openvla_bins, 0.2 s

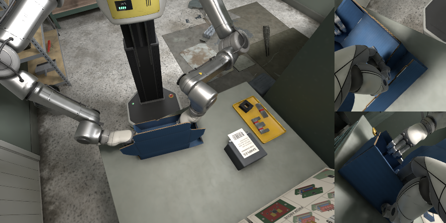R -129 164 765, 49 65 57, 87 -42 -26, 17, tips 17 37 132, 25 70 135, 6 71 135, -11 71 132. L 132 63 765, 51 45 73, 86 -31 -40, 0, tips 26 -83 112, 22 -94 113, 5 -91 120, -14 -84 114. Base. Camera 766, -3 -51 -86

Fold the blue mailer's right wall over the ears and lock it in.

129 128 128 124 115 136 5 128 123 130 128 130 129 128 129 128 128 128 128 128 128 128 128 128 128 0 128 128 128 128 130 128 128 128 128 128 128 128 128 128 128
